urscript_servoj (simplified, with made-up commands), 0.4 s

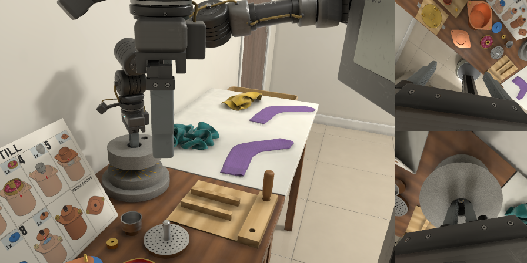R joints 81 15 -115 36 -67 16 -81, 663 -303 126, 0 0 -100, 30 -95 0, 16. L joints 130 28 -127 90 -75 35 145, 564 293 462, 0 0 -100, 0 -100 0, 110. Torso joints 874. Base. Camera 557 681 626, -8 -91 -41, -100 7 2
right: servoj([1.4200, 0.2608, -1.9988, 0.6358, -1.1624, 0.2787, -1.4117])
right: rq_move(219)
left: servoj([2.2694, 0.4925, -2.2151, 1.5665, -1.3074, 0.6035, 2.5252])
left: rq_move(0)
set_torso([0.874])
set_base([0.000, 0.000, 0.0000])

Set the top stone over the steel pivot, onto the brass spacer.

right: servoj([1.3914, 0.2452, -2.0090, 0.5977, -1.1371, 0.2853, -1.4217])
right: rq_move(186)
left: servoj([2.2738, 0.5023, -2.2118, 1.5821, -1.3070, 0.5982, 2.5323])
set_base([0.000, 0.000, -0.0004])
